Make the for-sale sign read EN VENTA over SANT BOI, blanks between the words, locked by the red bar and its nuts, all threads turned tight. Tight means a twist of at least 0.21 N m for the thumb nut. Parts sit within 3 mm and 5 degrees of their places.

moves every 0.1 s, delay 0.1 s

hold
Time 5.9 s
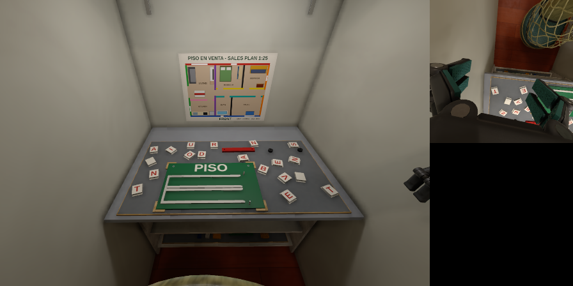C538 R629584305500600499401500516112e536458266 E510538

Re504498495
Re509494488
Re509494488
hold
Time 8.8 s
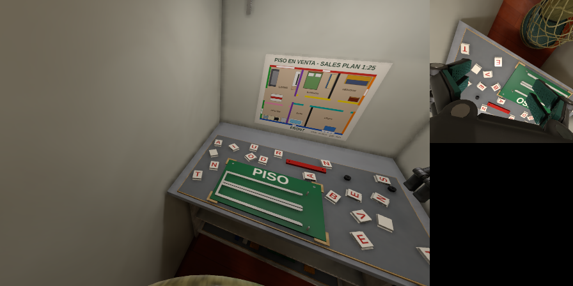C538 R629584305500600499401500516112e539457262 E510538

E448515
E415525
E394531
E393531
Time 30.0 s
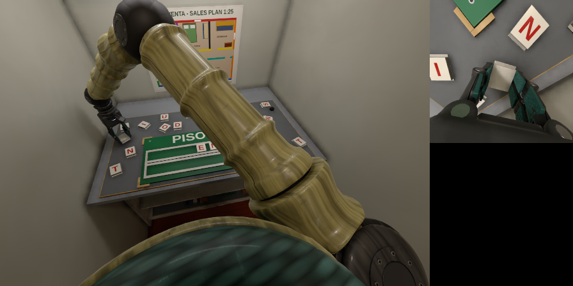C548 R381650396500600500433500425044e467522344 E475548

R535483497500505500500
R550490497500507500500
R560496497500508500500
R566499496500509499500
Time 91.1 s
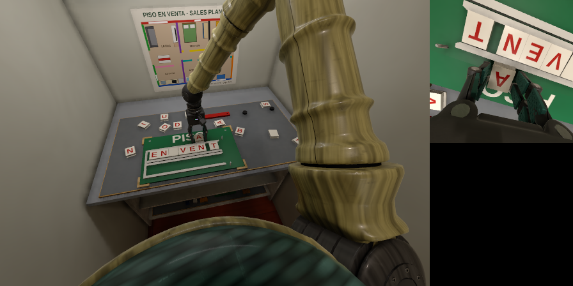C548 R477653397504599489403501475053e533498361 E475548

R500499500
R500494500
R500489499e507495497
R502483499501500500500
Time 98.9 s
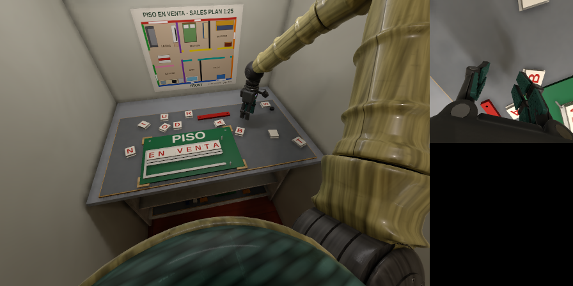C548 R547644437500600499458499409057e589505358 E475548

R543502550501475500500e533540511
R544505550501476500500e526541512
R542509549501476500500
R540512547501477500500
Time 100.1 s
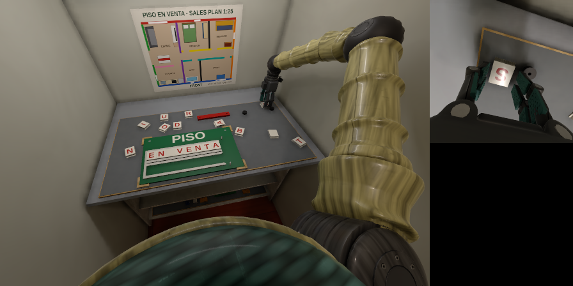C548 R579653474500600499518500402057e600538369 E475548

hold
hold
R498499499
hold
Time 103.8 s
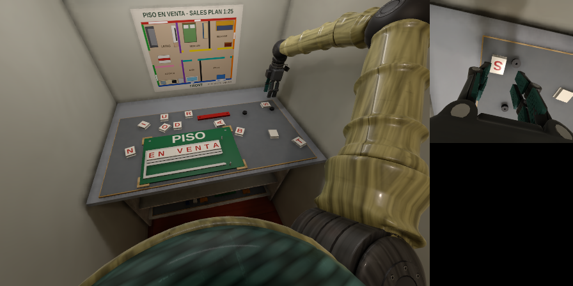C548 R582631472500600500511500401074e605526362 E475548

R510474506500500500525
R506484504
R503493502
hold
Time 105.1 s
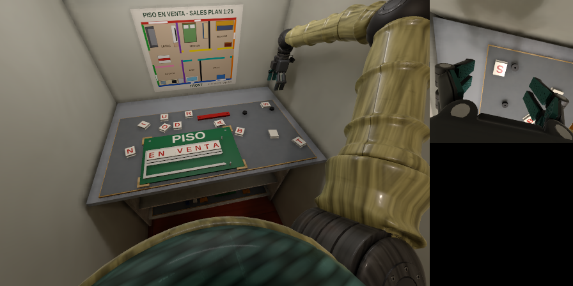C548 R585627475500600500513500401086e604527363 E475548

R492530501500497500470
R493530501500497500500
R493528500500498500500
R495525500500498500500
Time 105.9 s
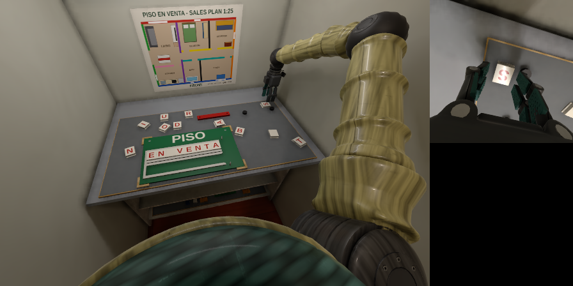C548 R582647476500600499518499402057e600536369 E475548

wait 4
R500499499
hold
R500499499
hold
hold
R498503497501500500496
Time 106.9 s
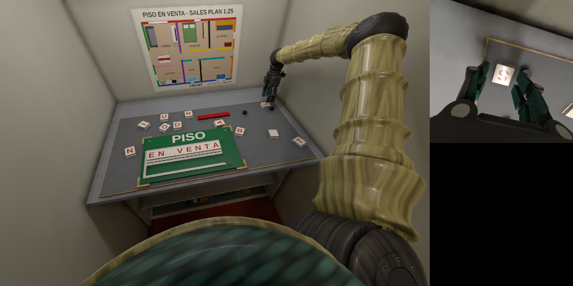C548 R582647476500600500518499402057e600536369 E475548

R497508495
R497510495
R497509495
R498508497
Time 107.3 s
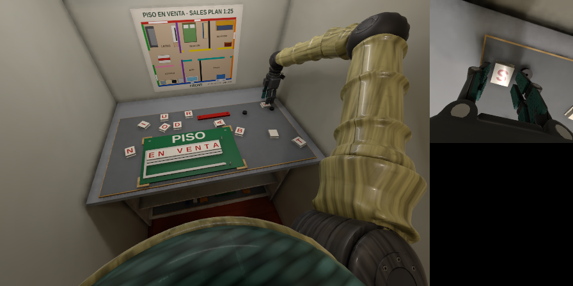C548 R581650474500600500518500402053e601536369 E475548

R499507499
hold
hold
R500498499500499500500
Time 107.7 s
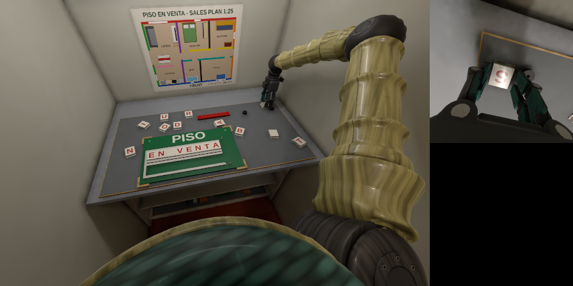C548 R581653474500600500518500402053e601537369 E475548

hold
hold
R499500500
R499502500
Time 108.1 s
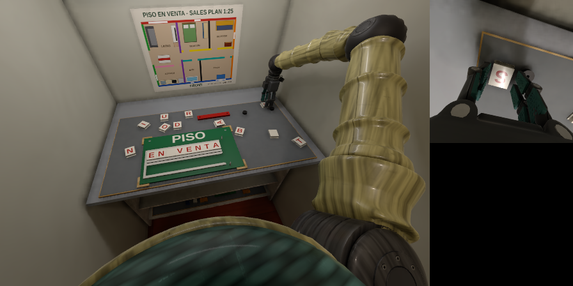C548 R581653474500600500519500402053e601537369 E475548

R499504500
R499504500
R499505499
R499504499
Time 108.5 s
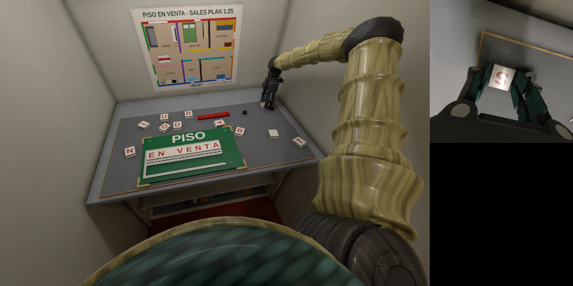C548 R581655474500600500518500402053e600538370 E475548

hold
hold
R500499499500500500487
hold
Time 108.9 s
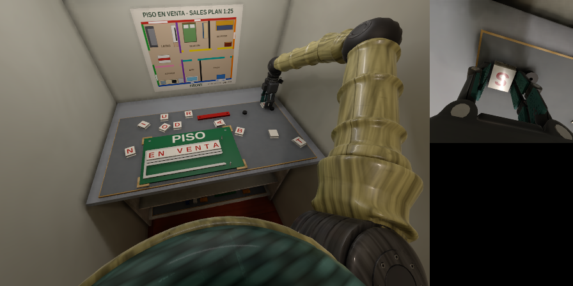C548 R581655474500600500519500402051e600539370 E475548

hold
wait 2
R499495500
R499489499
R498481497500501500500
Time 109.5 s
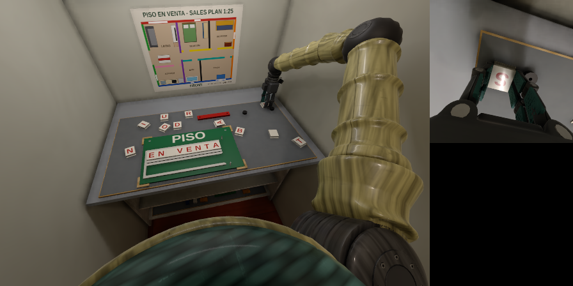C548 R581654474500600500518500402044e600538369 E475548

R497476494500503500500e507487492
R492475485500506500500
R485480474500510500500
R478486463500515500500
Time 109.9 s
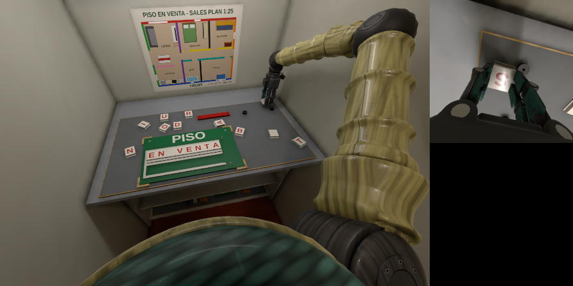C548 R578646469500600501512501401044e604529364 E475548

R473493454499519500500
R470498448499521500500
R468499446499522500500e493465484
R468499446499523500500e487464485
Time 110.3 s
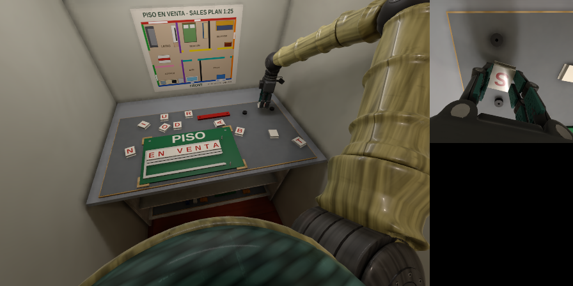C548 R567643450500600501484501401044e603513357 E475548

R469500446499523500500e481464486
R468500446499522500500e475464487
R468499446499522500500e470465488
R468499446499522500500e464465488
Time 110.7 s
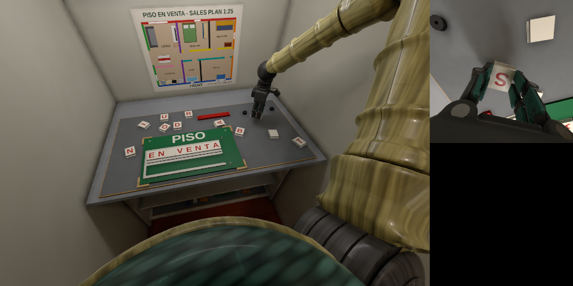C548 R553643427500600501452501412044e593497350 E475548

R468500446499522500500e460467488
R468500447499522500500e456469488
R467500447499523500500e452471488
R467500447500523500500e449473487
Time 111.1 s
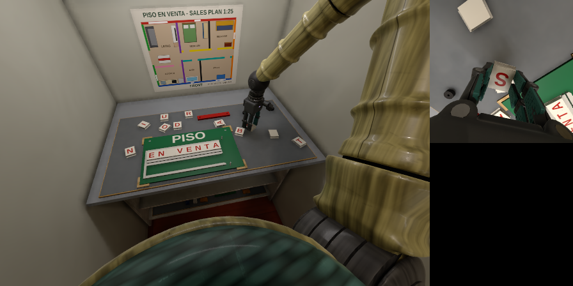C548 R540643404500600501426500432044e573483345 E475548

R468500446500522500500
R468501447499521500500
R469502449499521500500
R474504457499518500500
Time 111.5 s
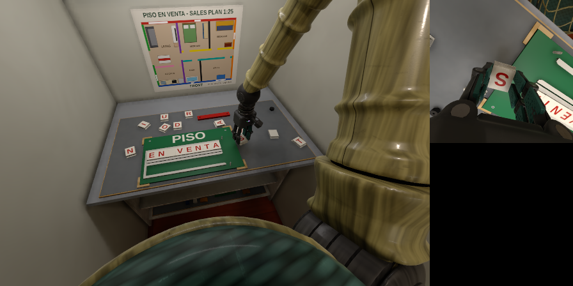C548 R526644381500600501408501460044e549474338 E475548

R479505466500514501500
R486505478500509501500
R493504489499505500500
R497502496499502500500
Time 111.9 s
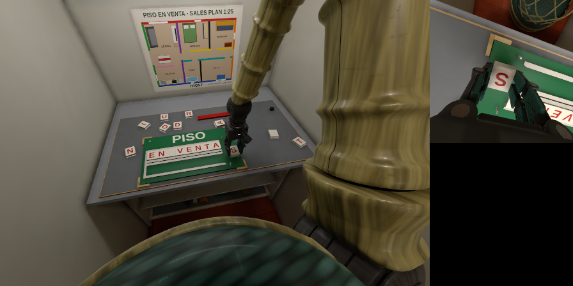C548 R519645368500600501403500478044e537472336 E475548

hold
hold
hold
hold
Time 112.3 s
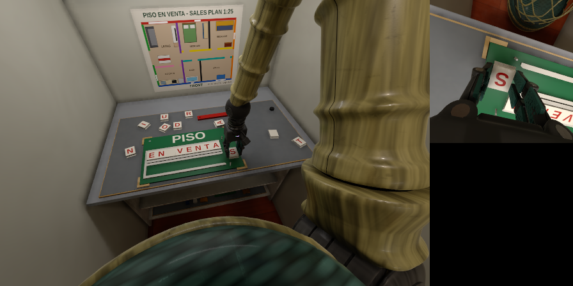C548 R518646368500600500402500479044e537473336 E475548

hold
R500500500
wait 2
R499506500
R498512500
R497515500
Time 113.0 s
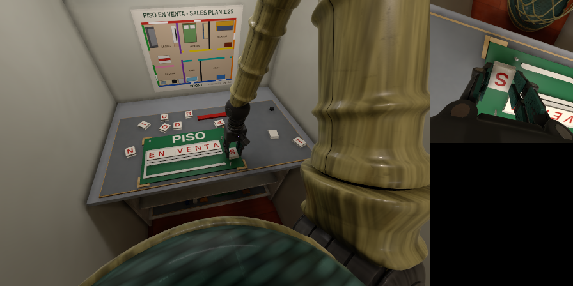C548 R518648368500600500402500478044e535474338 E475548

R497514500
R498511499
R497508499
R495505498
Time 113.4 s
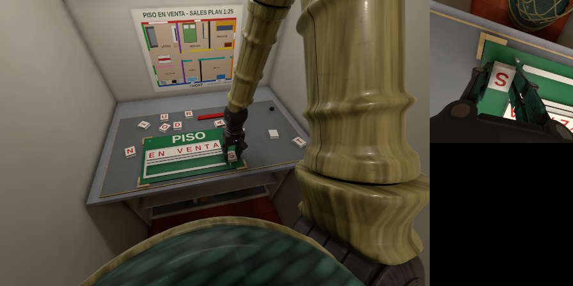C548 R517654368500600500402500478044e531478342 E475548

R492502497
R487501497
R484501497
R480501496
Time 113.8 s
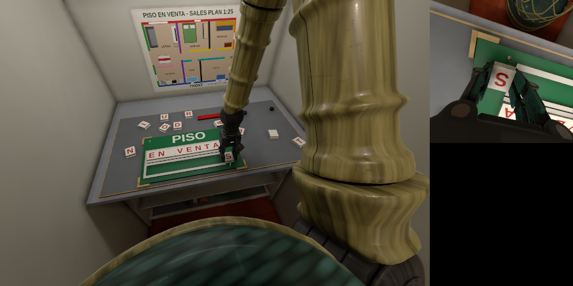C548 R512654366500600500402500479044e527478341 E475548

R477501495
R477500495
R479500496
R485500497
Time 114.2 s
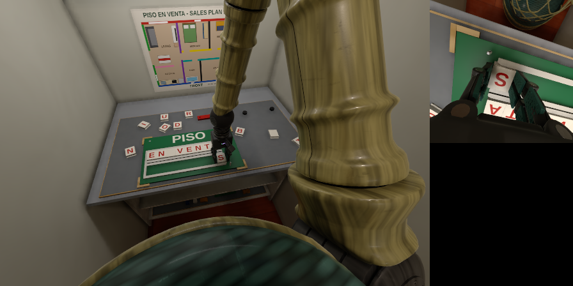C548 R503654364500600500402500478044e520479339 E475548

R490500498500500501510
R495500499500500501507
R499500500500500500500
hold
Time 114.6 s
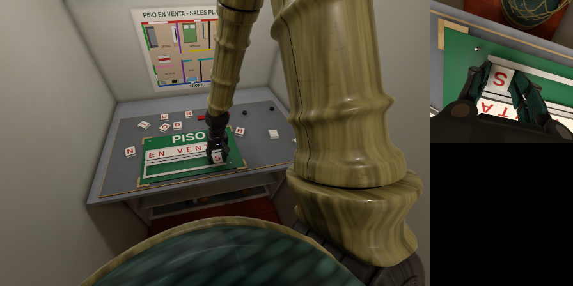C548 R500654364500600500402500478051e518479339 E475548

hold
hold
R500494499
R500488500
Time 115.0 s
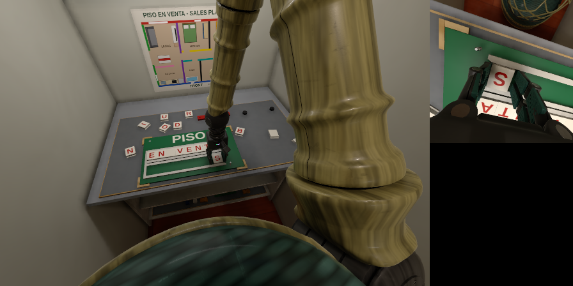C548 R500653364500600500402500478051e519478338 E475548

R500483502500498500500
R500481506500495500506
R501484517500487500500
R502489529500478500500e533502510
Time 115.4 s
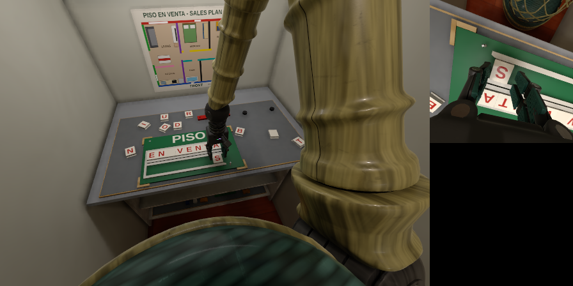C548 R501645368500600500405500469056e526474335 E475548

R503495541500469500500e542512522
R504499550500462500500
R504500555500459500500
R503500556500458500500
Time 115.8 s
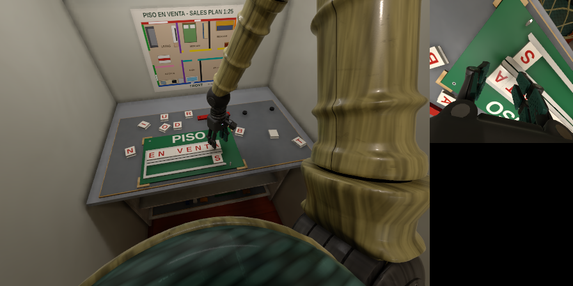C548 R502644388500600500434500425057e546481346 E475548

R503502556500457500500
R503505556500457500500
R503509556500458500500
R503512553501460500500
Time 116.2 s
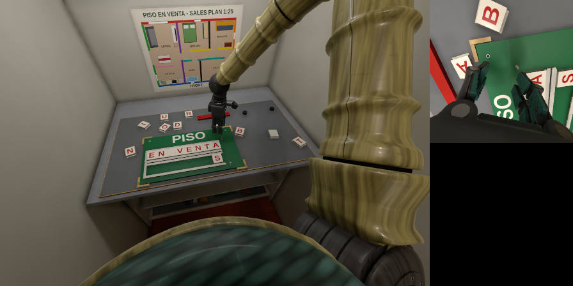C548 R503646412500600499491499400057e565499360 E475548

R502514544501466500500
R501514533501474501500e513533518
R499511520501484501500e508523512
R499508509501492500500
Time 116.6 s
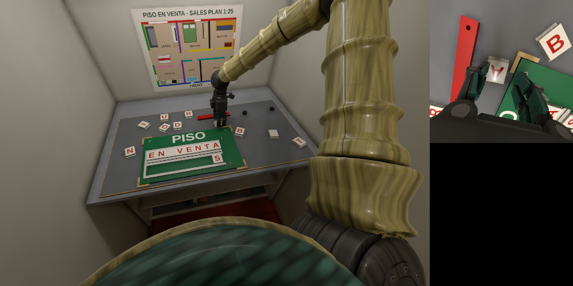C548 R505652427500600499530500405057e572513368 E475548

hold
R498500500
hold
hold
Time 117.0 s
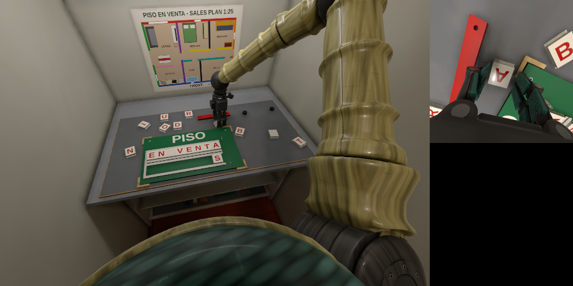C548 R505653428500600500533500406057e571514369 E475548

R500500501500500500493
R500499503
hold
R500500501
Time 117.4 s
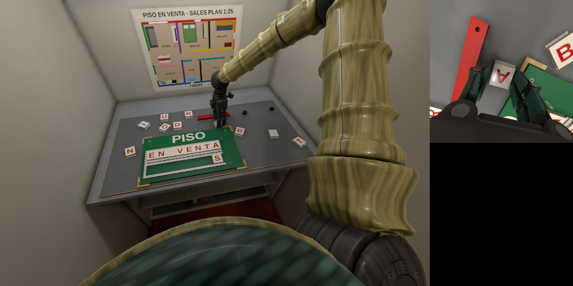C548 R505653429500600500533500406050e571514369 E475548

R500503500
R500505499
R499505499
R499504499500500500490
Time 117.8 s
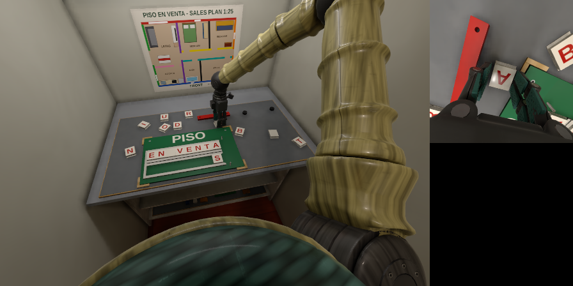C548 R505655429500600500533500406050e571515369 E475548

hold
hold
R500500500
R500499500
R500494500
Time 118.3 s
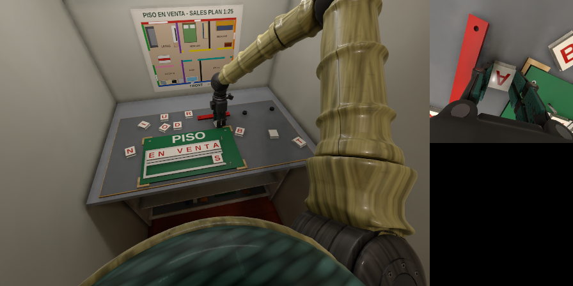C548 R505655429500600500533500406044e571515370 E475548

R500488499
R500481496500502500500
R501477492500505500500
R503477484500513500500
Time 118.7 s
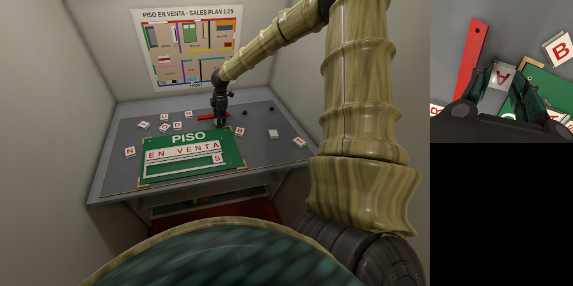C548 R505648428500600500530500404044e572510366 E475548

R506482472500522500500e503473482
R508490460500531500500
R510496452500537500500
R511499447500541499500
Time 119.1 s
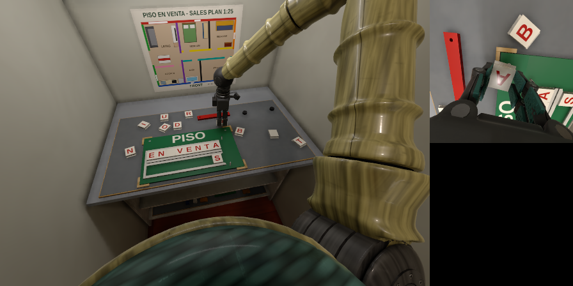C548 R508644412499600501487501401044e570496357 E475548

R511499445499543499500
R511499445499543500500
R512500446499543500500
R511502447500542500500
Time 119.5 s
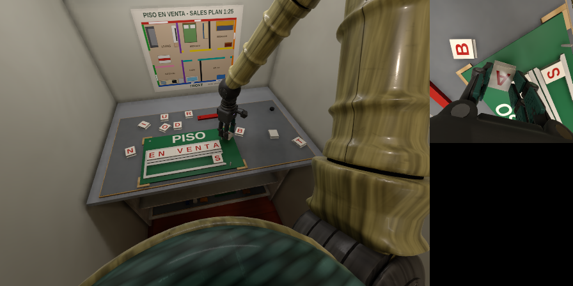C548 R514643389499600500430500428044e555480345 E475548

R510503449500540500500
R509504456499534499500
R507504467499526500500
R504505480499516500500
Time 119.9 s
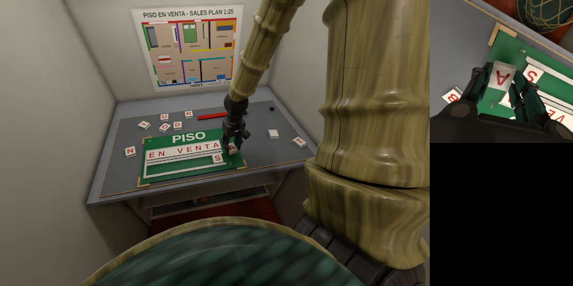C548 R518645370500600501404500471044e540473337 E475548

R502504490499508500500
hold
R500500499
hold
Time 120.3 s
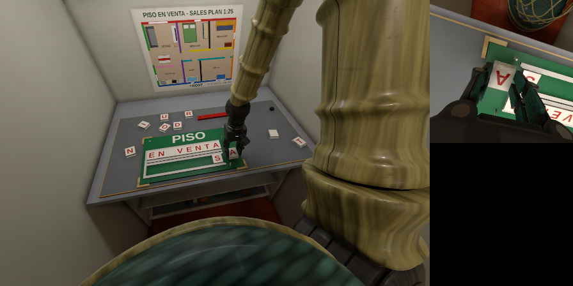C548 R518646368500600500402500478044e538473336 E475548

hold
R499505500
R499510500501500499500
R498513500
